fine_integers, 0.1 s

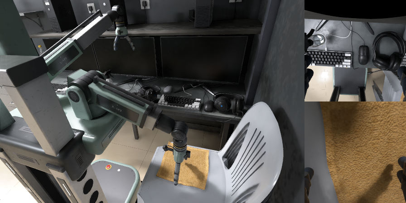R 46 -582 702, -1 0 -100, 100 -4 -1, 126, tips 0 -75 146, 12 73 147, -12 74 147. L 634 -44 1112, 0 0 -100, 0 -100 0, 126, tips 0 75 145, 12 -74 147, -12 -74 147. Camera -469 -697 1433, 77 34 -54, 34 -93 -9
4602,-58203,70210,-22596,-21756,46,12610,0,-7459,14606,1151,7345,14673,-1152,7407,14690,63433,-4408,111178,-31410,-8,-9,12610,0,7516,14544,1151,-7409,14653,-1152,-7409,14653

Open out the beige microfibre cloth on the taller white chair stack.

2097,-58653,72103,-22525,-22264,-469,10819,0,-6315,14559,1151,6198,14725,-1152,6172,14707,63445,-4396,111169,-31418,-9,-7,12610,0,7516,14544,1151,-7409,14653,-1152,-7409,14653
